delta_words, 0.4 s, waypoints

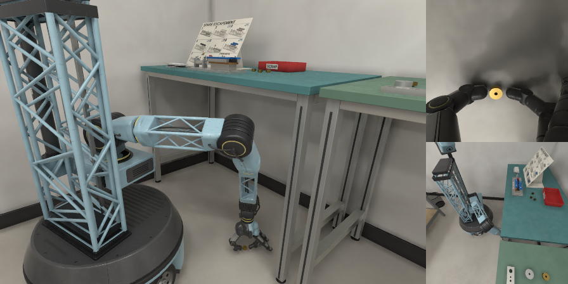R 172 947 999, 0 100 1, 99 0 17, 34, tips 0 -30 158, 30 125 156, 0 27 160, -30 122 160. Base. Camera 951, 0 35 94, 100 -1 0

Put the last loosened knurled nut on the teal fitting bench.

R up 1 away 1 tipaway 0 close 14t500507500i500500501m500491500r500503497
